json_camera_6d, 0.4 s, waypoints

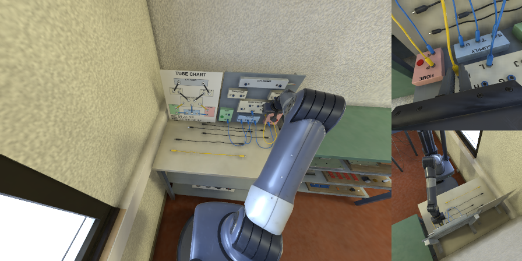R 449 -111 837, 5 18 98, -100 -7 6, 11. Camera 1486, 0 -66 -75
{"arm": {"position": [0.449, -0.111, 0.837], "rotation": [-0.080, 0.981, -0.176, -0.996, -0.070, 0.062], "gripper": 0.011}}

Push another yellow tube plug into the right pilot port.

{"arm": {"position": [0.450, -0.125, 0.848], "rotation": [-0.072, 0.981, -0.181, -0.996, -0.063, 0.057], "gripper": 0.000}}
